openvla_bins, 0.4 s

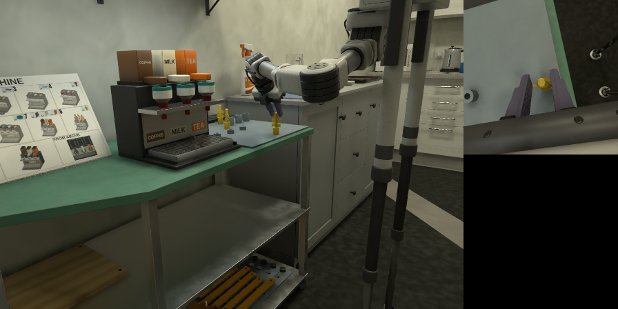R 170 -160 1321, 38 66 65, 78 15 -61, 26. Base. Camera 1103, -3 -96 -27

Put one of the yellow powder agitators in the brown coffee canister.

128 128 128 128 128 128 1 128 128 128
